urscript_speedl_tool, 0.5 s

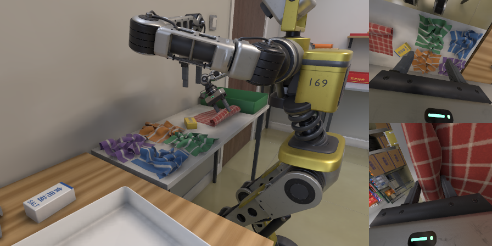R 223 380 1173, 51 78 -36, -64 63 45, 49. L 31 161 868, 0 100 0, -58 0 -82, 79. Base. Camera 413, 0 35 94, 100 -1 0

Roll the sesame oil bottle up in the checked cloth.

speedl(in_tool([-0.001, -0.005, 0.002, 0.01, 0.00, 0.00]), a=5) # right
rq_move(107) # right
speedl(in_tool([0.000, 0.000, 0.000, 0.00, 0.00, 0.00]), a=5) # left
rq_move(73) # left
set_base([0.000, 0.000, 0.000])
